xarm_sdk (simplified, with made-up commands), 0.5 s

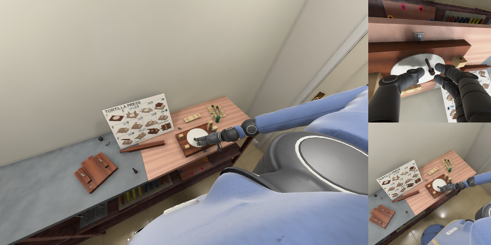R 473 -389 959, 56 27 -78, 0 95 32, 22, tips 0 -23 177, 15 21 178, -15 21 178. Base. Head -30 49. Camera 120 -49 1702, 57 -32 -75, -50 -87 0
arm.set_servo_cartesian([472.5, -389.1, 959.4, 157.5, 32.1, 167.7])
arm.set_gripper_position(123)
arm.move_thumb(0.0, -23.2, 176.6)
arm.move_index(15.2, 21.3, 178.2)
arm.move_middle(-15.2, 21.3, 178.3)
base.move(0.0, 0.0, 0.0)
head.move(-29.8, 48.7)

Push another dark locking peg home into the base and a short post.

arm.set_servo_cartesian([502.2, -376.0, 967.5, 170.0, 17.4, 176.0])
arm.set_gripper_position(121)
arm.move_thumb(0.0, -23.4, 176.8)
arm.move_index(15.2, 21.1, 178.2)
arm.move_middle(-15.2, 21.5, 178.3)
